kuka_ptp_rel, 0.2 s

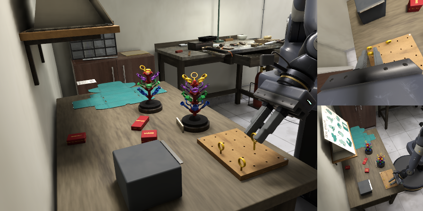R joints -37 46 101 -95 28 -48, 529 228 892, 69 -6 -72, -13 -99 -3, 21. Torso joints 521. Base. Camera 917 552 1151, -41 -84 -36, -89 46 -6

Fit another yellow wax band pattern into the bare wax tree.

PTP_REL {A1 5.48, A2 -7.64, A3 2.59, A4 13.81, A5 -4.82, A6 -7.11}
GRIP(20.2)
